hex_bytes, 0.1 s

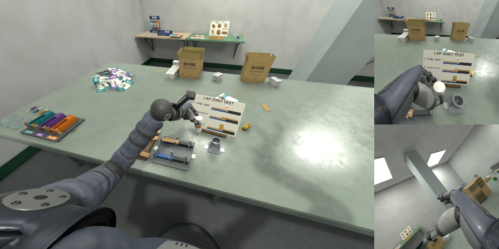R 411 -106 303, -3 2 100, 93 -37 4, 96, tips 15 -12 123, 21 106 124, 4 106 125, -13 107 122, -28 104 102. L 51 397 423, 63 78 0, 1 -1 -100, 17, tips 16 -25 124, 15 -68 125, 7 -45 63, -10 -42 56, -22 -42 51. Base. Head 17 45. Camera 610, 0 71 70, 100 0 0

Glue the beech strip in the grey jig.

8008008008008008000008008008008008008008008008008008008008008008008D882E8BC800800800FC3800800800800800800800800800800800800800800800800800800800800
